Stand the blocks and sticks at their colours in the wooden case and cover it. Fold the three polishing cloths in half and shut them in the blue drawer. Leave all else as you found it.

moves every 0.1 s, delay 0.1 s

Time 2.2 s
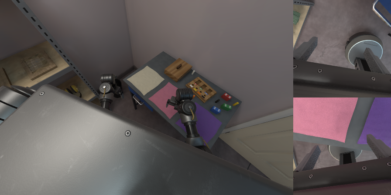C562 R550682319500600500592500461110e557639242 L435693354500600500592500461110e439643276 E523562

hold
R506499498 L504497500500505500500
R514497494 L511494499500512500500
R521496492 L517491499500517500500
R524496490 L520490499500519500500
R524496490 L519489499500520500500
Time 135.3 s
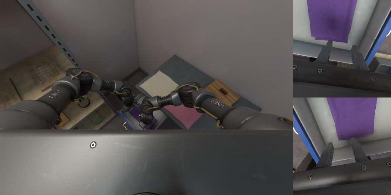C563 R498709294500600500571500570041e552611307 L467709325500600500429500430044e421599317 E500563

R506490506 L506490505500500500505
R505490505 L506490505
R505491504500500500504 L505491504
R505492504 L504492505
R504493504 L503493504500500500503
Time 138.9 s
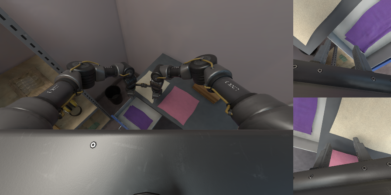C563 R515694344501600500511500599050e559587323 L471694349500600500490500400052e428592321 E500563

B509499424
R501500500 L501500500 B509499423
B508499422
B508499424
B508499427
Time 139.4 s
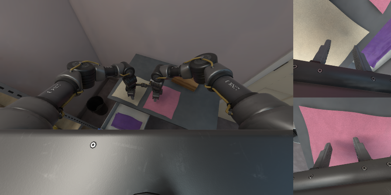C563 R516694344500600500511500599050e559586323 L471694349500600500490500400052e428592321 E500563

B508499433
B507500441
R499500500 B505500451
B504500461
R498499499 L499499499 B503500473
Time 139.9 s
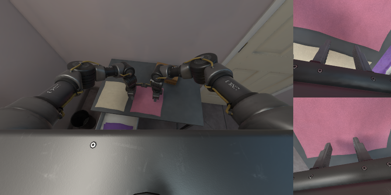C563 R515694344500600500511500599050e558586323 L471694349500600500490499400052e427592321 E500563

L498499499 B502500485
R498500500 L497500499
hold
R499500500
hold
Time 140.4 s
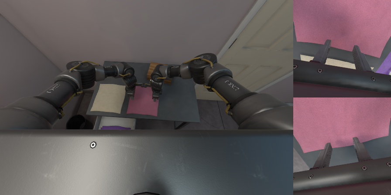C563 R515694344500600500510500599050e558586323 L470694349500600500490500400052e427592321 E500563

hold
R500507499 L500507500
R500514499 L500514499
R499520498 L499520498
R499521499 L500521499501501500500
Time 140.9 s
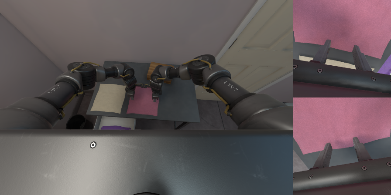C563 R515697344500600500510500599050e557588323 L470697349500600500490500400052e428594320 E500563

R499519499 L500519499
R500517499 L500516499
R500512500 L500512499
R500509499 L501509500
L500505500
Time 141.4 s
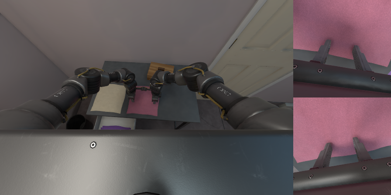C563 R515706344500600500511500599050e553594319 L470705348500600500490500401052e432599317 E500563

hold
hold
R500502500500500500493 L500502500500500500490
L500502500500500500490
R500502500500500500492
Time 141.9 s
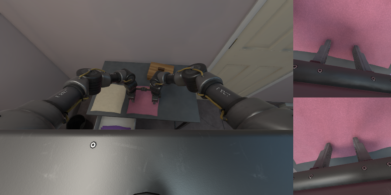C563 R515706344500600500511500599050e552595319 L470706349500600500490500401050e433599317 E500563

hold
R501502501500500500494 L499502501500500500494
hold
hold
hold
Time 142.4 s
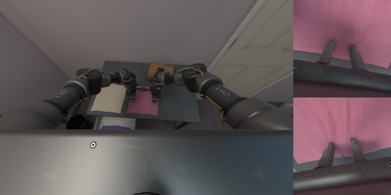C563 R515706344500600500510500599038e552595319 L470706349500600500489500401037e433599318 E500563

R501502501500500500492 L499502500500500500492
hold
hold
R501502500500500500493 L500502501500500500493
hold
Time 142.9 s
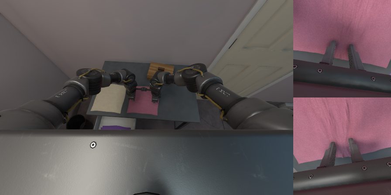C563 R515706344500600500510500599025e552595319 L470706349500600500489500401024e433599318 E500563

hold
hold
R501502500500500500492 L499502500500500500493
hold
hold
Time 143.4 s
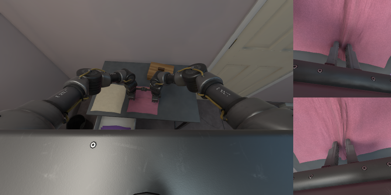C563 R515706344500600500510500599017e553595319 L470706349500600500490500401017e433599317 E500563

hold
R501502501500500500494 L499502500500500500493
hold
hold
hold
R501502500500500500494 L499502500499500501494
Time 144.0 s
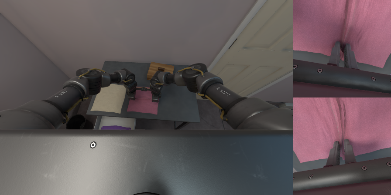C563 R515706344500600500510500599012e553595319 L470706349500600501490501401011e433599318 E500563

R501502500500500500494 L499502500500500501494
hold
L499502499500500500500
hold
hold
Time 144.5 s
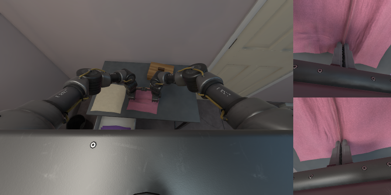C563 R515706344500600500510500599003e553595319 L470706349500600501490501401003e433599317 E500563

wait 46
R501499500 L499499500
R501495500 L499495500
R500491501 L499491500
R500487501 L499487500
R500483500 L500483500
R500480499 L500480500
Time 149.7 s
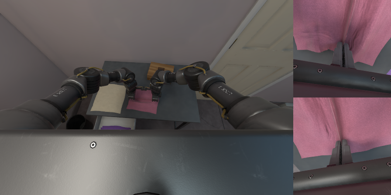C563 R515703344500600500510500599003e554593320 L470703348500600500490500401002e431598318 E500563

R501477500 L500477500
R501475500e508481509 L500475499
R501473500e509480509 L500473500
R500474499e507481508 L499474500
R499475499 L500475500
